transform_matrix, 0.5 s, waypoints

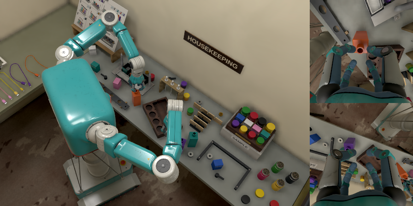R 363 -322 269, -1 -1 -100, 7 100 -1, 35, tips 0 -24 123, 24 0 123, 0 24 123, -24 0 123. L 365 73 166, -3 0 -100, 81 59 -3, 36, tips 0 25 123, 25 0 123, 0 -25 123, -24 0 123. Base. Camera -86 -869 1545, 30 47 -83, 88 -48 4
right matrix: -0.997 0.074 -0.008 0.363 0.074 0.997 -0.008 -0.322 0.007 -0.009 -1.000 0.269; gripper: 0.035; thumb: 0.000 -0.024 0.123; index: 0.024 0.000 0.123; middle: 0.000 0.024 0.123; ring: -0.024 0.000 0.123
left matrix: -0.589 0.808 -0.029 0.365 0.808 0.589 -0.005 0.073 0.013 -0.026 -1.000 0.166; gripper: 0.036; thumb: 0.000 0.025 0.123; index: 0.025 0.000 0.123; middle: 0.000 -0.025 0.123; ring: -0.024 0.000 0.123
base: 0.000 0.000 0.000

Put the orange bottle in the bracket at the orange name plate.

right matrix: -0.997 0.075 -0.008 0.363 0.075 0.997 -0.008 -0.322 0.007 -0.009 -1.000 0.269
left matrix: -0.590 0.807 0.004 0.359 0.807 0.590 -0.002 0.071 -0.004 0.002 -1.000 0.128; index: 0.026 0.000 0.123; ring: -0.025 0.000 0.123
